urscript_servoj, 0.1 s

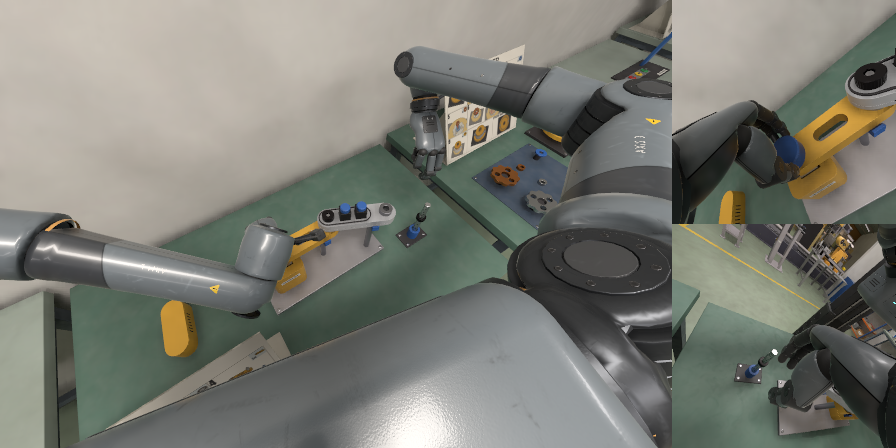R joints 58 75 -63 87 112 -112 -142, 477 -403 244, 0 0 -100, -98 20 0, 40, tips 17 18 123, 26 75 124, 6 75 124, -13 40 66. L joints 84 45 -111 137 32 -86 134, 402 24 187, -1 -1 -100, -98 -19 1, 43, tips 17 -17 123, 26 -75 124, 6 -77 124, -13 -42 56. Torso joints 750. Base. Camera 115 -24 709, 49 -18 -85, -34 -94 0
servoj([1.0136, 1.3115, -1.0953, 1.5249, 1.9480, -1.9468, -2.4713]) # right
rq_move(148) # right
set_thumb([0.017, 0.018, 0.123]) # right
set_index([0.026, 0.075, 0.124]) # right
set_middle([0.006, 0.075, 0.124]) # right
set_ring([-0.013, 0.040, 0.066]) # right
servoj([1.4641, 0.7901, -1.9369, 2.3959, 0.5624, -1.5065, 2.3438]) # left
rq_move(141) # left
set_thumb([0.017, -0.017, 0.123]) # left
set_index([0.026, -0.075, 0.124]) # left
set_middle([0.006, -0.077, 0.124]) # left
set_ring([-0.013, -0.042, 0.056]) # left
set_torso([0.750])
set_base([0.000, 0.000, 0.0000])

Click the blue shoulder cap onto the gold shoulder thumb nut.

servoj([1.0129, 1.3125, -1.0953, 1.5261, 1.9482, -1.9460, -2.4716]) # right
servoj([1.4677, 0.7937, -1.9303, 2.4017, 0.5687, -1.5095, 2.3405]) # left
rq_move(181) # left
set_thumb([0.022, -0.061, 0.107]) # left
set_index([0.024, -0.053, 0.119]) # left
set_middle([0.006, -0.054, 0.116]) # left
set_ring([-0.013, -0.043, 0.056]) # left
set_base([0.000, 0.000, 0.0003])
